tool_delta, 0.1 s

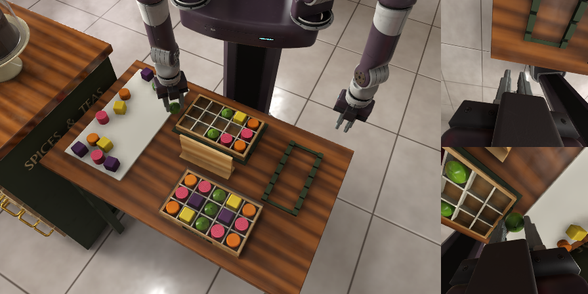R -151 839 678, -1 100 0, -94 -1 -33, 37. L 381 826 587, 0 100 -1, -88 0 48, 16. Base. Camera 939, 0 85 52, 100 0 0

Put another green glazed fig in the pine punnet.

R525453499501500507497 L500500500 B500500500
